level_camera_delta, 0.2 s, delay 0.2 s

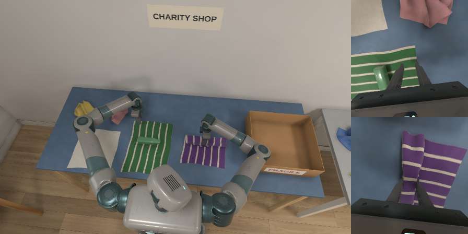R 183 1387 675, 1 100 0, -11 0 -99, 42. L -281 1342 820, 0 100 0, 11 0 99, 39. Base. Camera 2245, -1 85 53, 100 2 0

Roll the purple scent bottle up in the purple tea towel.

R500498500518499499495 L500500500 B500500500
